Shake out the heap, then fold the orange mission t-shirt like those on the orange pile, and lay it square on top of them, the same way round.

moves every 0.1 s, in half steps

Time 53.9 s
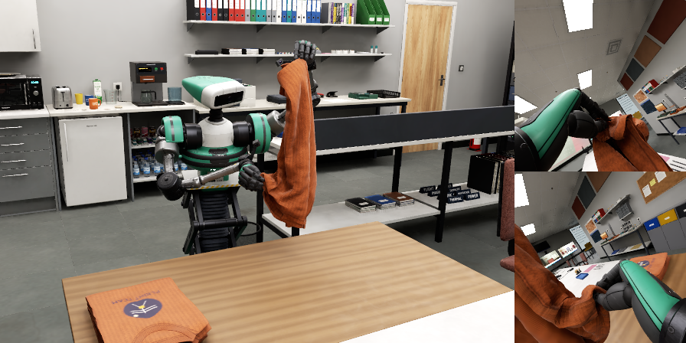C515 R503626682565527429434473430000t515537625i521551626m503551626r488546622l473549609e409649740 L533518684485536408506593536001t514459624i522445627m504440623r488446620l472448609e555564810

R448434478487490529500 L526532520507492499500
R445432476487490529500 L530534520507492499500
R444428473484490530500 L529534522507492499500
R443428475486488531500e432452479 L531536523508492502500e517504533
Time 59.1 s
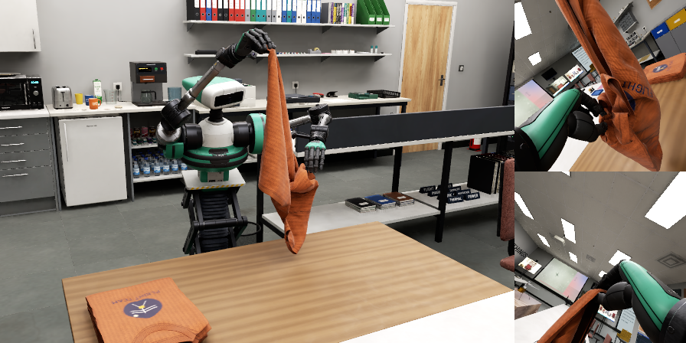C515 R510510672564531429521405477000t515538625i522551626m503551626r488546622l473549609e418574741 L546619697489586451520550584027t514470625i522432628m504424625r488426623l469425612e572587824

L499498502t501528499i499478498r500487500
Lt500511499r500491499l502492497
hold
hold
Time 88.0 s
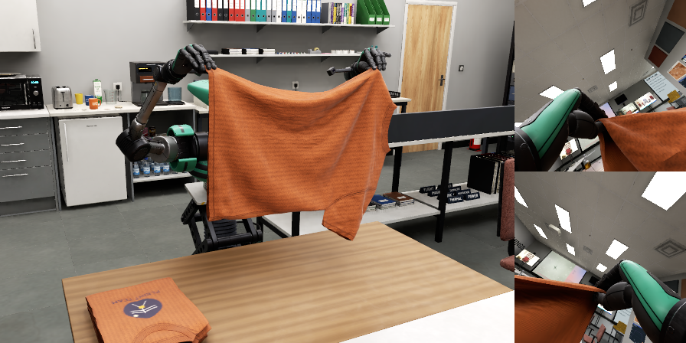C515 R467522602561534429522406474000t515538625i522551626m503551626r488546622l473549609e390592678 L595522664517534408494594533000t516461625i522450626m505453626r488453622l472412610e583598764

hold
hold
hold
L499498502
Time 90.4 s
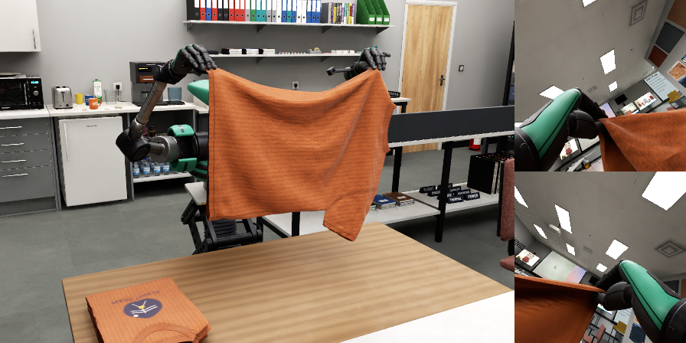C515 R467522602561535429522406474000t515538625i522551626m503551626r488546622l473549609e390593678 L595522664517534408494594533000t516461625i522450626m505453626r488453622l472412610e584598764

hold
hold
hold
hold
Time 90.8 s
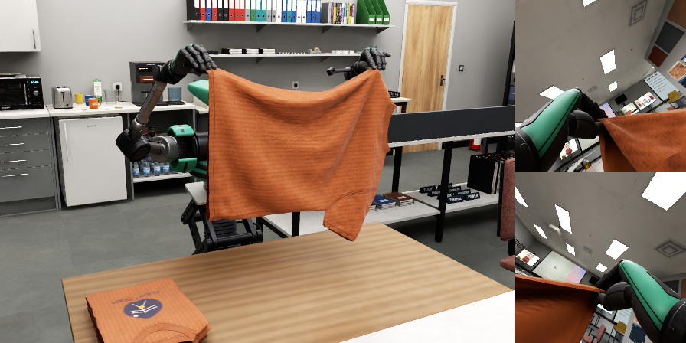C515 R467522602561535429522406474000t515538625i522551626m503551626r488546622l473549609e390593678 L595522664517534408494594533000t516461625i522450626m505453626r488453622l472412610e584598764

hold
hold
R518508460 L518508460
R540516417 L540518417
R557530385 L552532385
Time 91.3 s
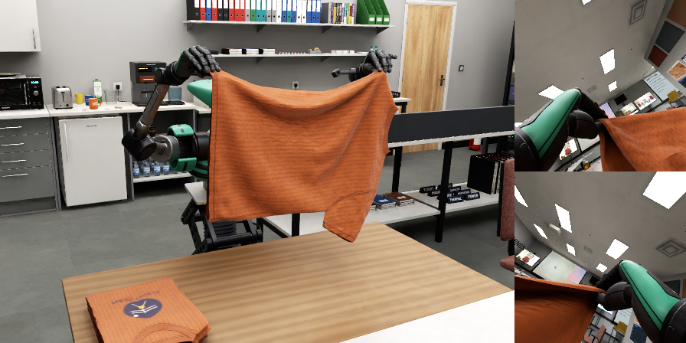C515 R472524592561535429523406474000t515538625i522551626m503551626r488546622l473549609e396592676 L600524654517534408494594534000t516461625i522450626m505453626r488453622l472412610e581597759

R557536381 L556538383
R550542391 L550546393501500498500
R542550409 L541554411
R528576440 L527578442
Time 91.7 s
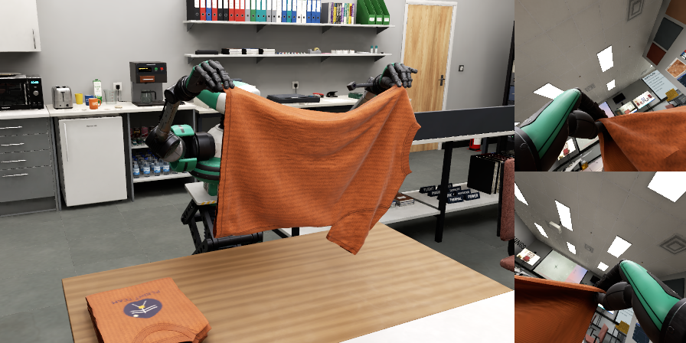C515 R482535571562535429523406473000t515538625i522551626m503551626r488546622l473549609e417588674 L610535633517535408494594534000t516461625i522450626m505453626r488453622l472412610e570591745

R513598471e483564485 L514598473
R492612503502502501500e417586487 L502612510502498501500
R483614534505500503500 L483612536505500503500
R472622562508500506500 L471618561508500502500
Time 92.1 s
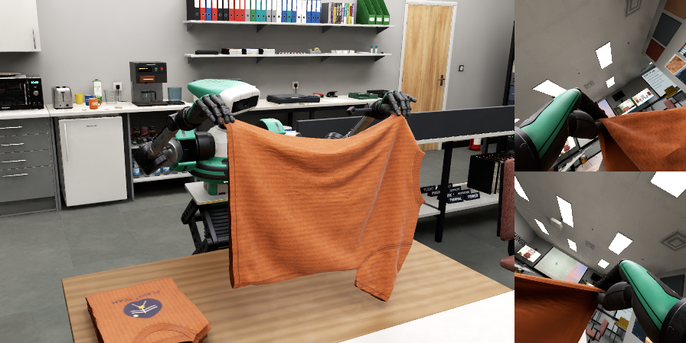C515 R480558573560537429524407471000t515538625i522551626m503551626r488546622l473549609e406603672 L609558635518537409493593537000t516461625i522450626m505453626r488453622l472412610e577608751

R467620577508498506500 L463618576510500503500
R462618584508498506500 L462618584510500503500
R461616585508498506500 L460616587510502503500
R460614587508500506500 L459612589510502503500e518560622
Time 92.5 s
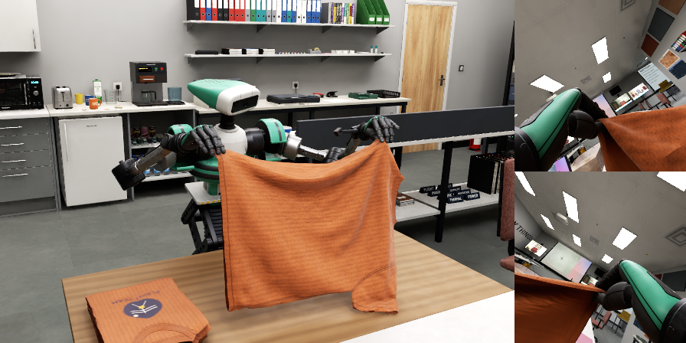C515 R473582589559543432528410467000t515538625i522551626m503551626r488546622l473549609e384620679 L602582652517543411492590542000t516461625i522450626m505453626r488453622l472412610e585628771

R457610588508500506500 L458608591512502504500e509546622
R459600585508500506500 L461600585510500503500e501534615
R462592577508500506500 L463592580510500503500e493526606
R467584569508500506500 L468582571509500500500e490514598
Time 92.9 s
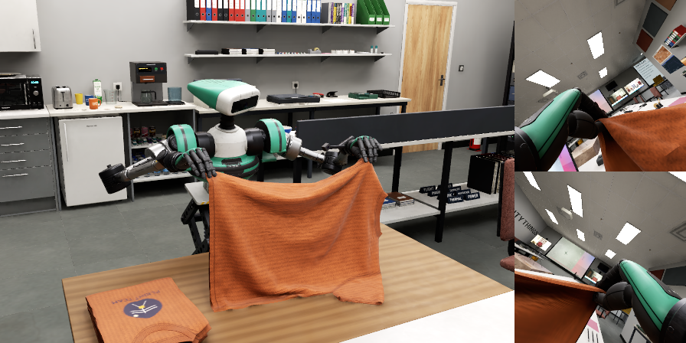C515 R465602606556549434532413463000t515538625i522551626m503551626r488546622l473549609e367628693 L593602668516549414491587548000t516461625i522450626m505453626r488453622l472412610e585637794

R473570558 L473568561508500502500e489504582
R476558551505500503500 L478558552508500502500e487504570
R477554549505500503500 L480554548506500501500e479516559
R476554551506500505500 L478556552506500501500e472526560
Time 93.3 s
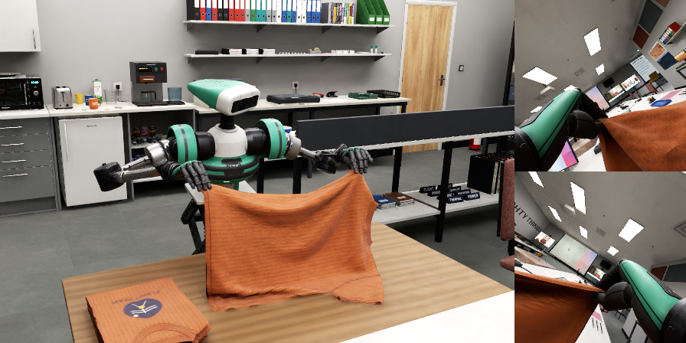C515 R460615617556552436534415460000t515538625i522551626m503551626r488546622l473549609e358629704 L588614678516552416491585551000t516461625i522450626m505453626r488453622l472412610e582639809

R474560554506500505500e476532560 L475562557508500502500e465528563
R473558553506500505500e481542562 L477558558508500502500e464524562
R473548544504500505500 L482548549508500502500
R480534530504500505500 L487534534
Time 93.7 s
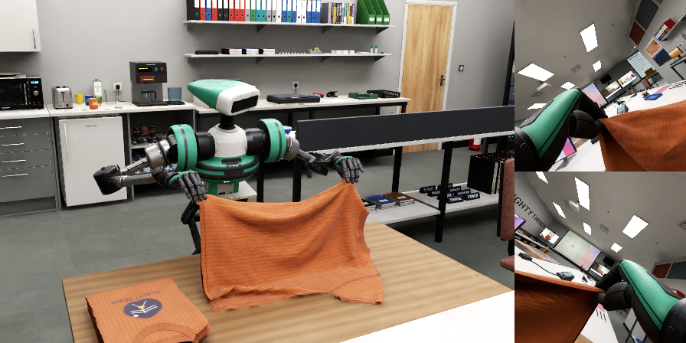C515 R455626627554557438537418457000t515538625i522551626m503551626r488546622l473549609e354636716 L583626689515557419490582556000t516461625i522450626m505453626r488453622l472412610e574645821

R491514513 L494514515
R496504503 L500504504503498499500
hold
hold
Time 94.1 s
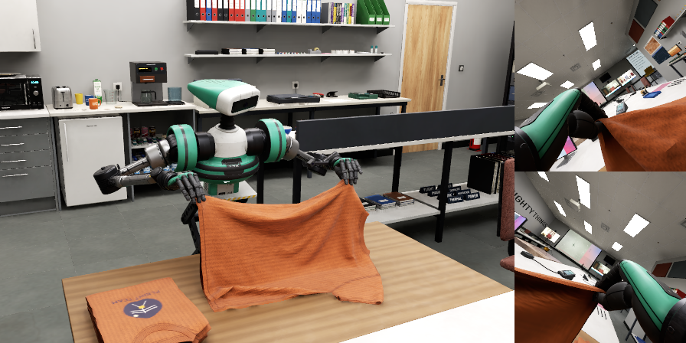C515 R454627628553558438538418456000t515538625i522551626m503551626r488546622l473549609e353636718 L583627690516558420490582557000t516461625i522450626m505453626r488453622l472412610e573645823

hold
R500498500
R501500498 L501500498 B499500500
R503500495 L503500495 B498500500
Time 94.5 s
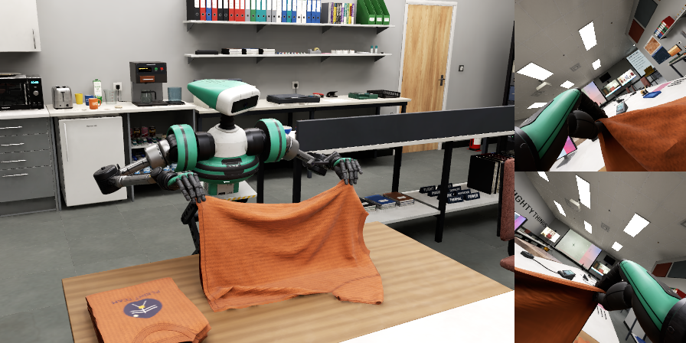C515 R454627628553558438538418456000t515538625i522551626m503551626r488546622l473549609e353636718 L583627690516558420489582557000t516461625i522450626m505453626r488453622l472412610e573645823

R503498495 L504500493 B496500500
R504496493 L504498493 B495500500
R505498491 L505498491 B494500500
R506498488 L505498489 B493500500
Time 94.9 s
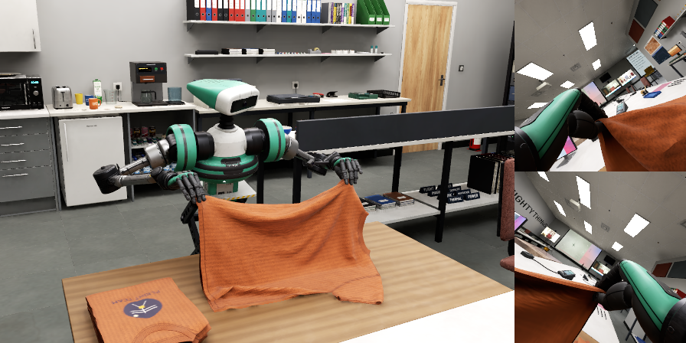C515 R454627628553558438538418456000t515538625i522551626m503551626r488546622l473549609e353636718 L583627690516558420489582557000t516461625i522450626m505453626r488453622l472412610e573645823

R508500484 L507500486 B491500500
R508500484 L506500483 B490500500
R506498483 L507498481 B489500500
R508498480 L508498480 B489500500
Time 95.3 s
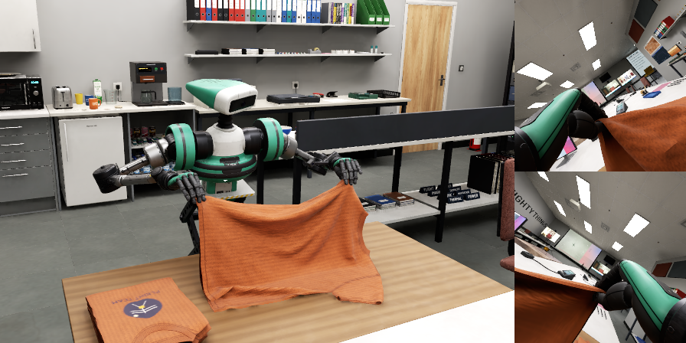C515 R454627628553558438538418456000t515538625i522551626m503551626r488546622l473549609e353635718 L583627690516558420489582557000t516461625i522450626m505453626r488453622l472412610e573645823

R510498476 L512498477 B487500501
R512498477 L512500477 B486500501
R510498476 L513500475 B485500500
R512496477 L510498476 B485500500
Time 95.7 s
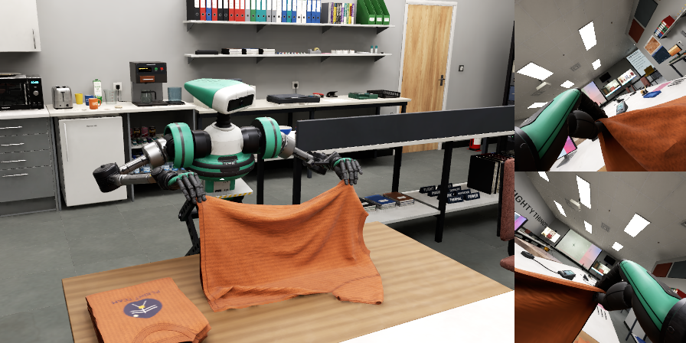C515 R454627628553558438538418456000t515538625i522551626m503551626r488546622l473549609e353634718 L583627690516558420489582557000t516461625i522450626m505453626r488453622l472412610e573644823

R513498471 L512498472 B484500500
R514500469 L513498471 B484500500
R514498469 L514498469500502500500 B483500500
R515498472 L514498469 B483500500
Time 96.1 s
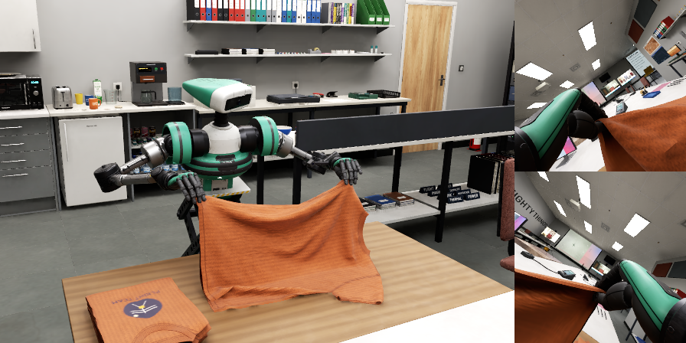C515 R455627628554558438538418456000t515538625i522551626m503551626r488546622l473549609e354635718 L583627690515558420490582557000t516461625i522450626m505453626r488453622l472412610e572644823

R516498470 L516500470 B482500501
R514498469 L516498470 B482500500
R515498467 L515500467 B482500500
R514498469 L515498467 B482500500
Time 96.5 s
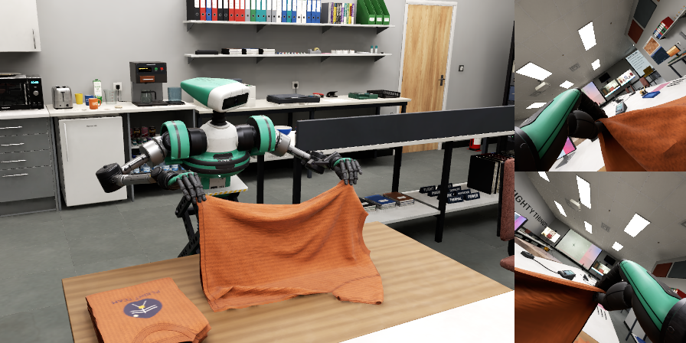C515 R455627628553558438538418456000t515538625i522551626m503551626r488546622l473549609e355635720 L583627690515558420489582557000t516461625i522450626m505453626r488453622l472412610e571643823

R515498467 L515500467 B482500501
R516498468 L516498470 B481500500
R516498470 L516498470 B482500500
R515498472 L514498469 B482500500
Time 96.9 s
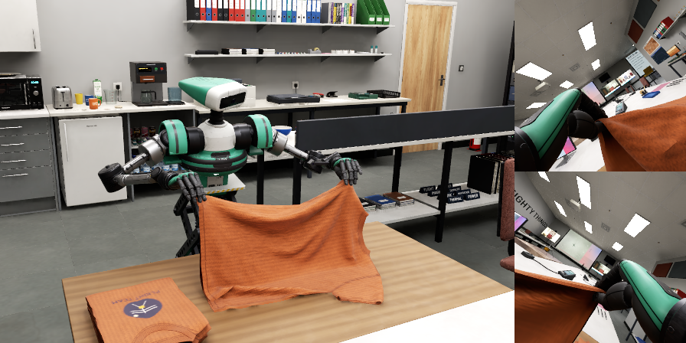C515 R455627628554558438538418457000t515538625i522551626m503551626r488546622l473549609e357635722 L583627690515558420489582557000t516461625i522450626m505453626r488453622l472412610e568643823

R514498469 L514498469 B483500501
R514500469 L514500469 B483500500
R513498471 L514498473 B483500500
R514498473 L511498474 B484500500
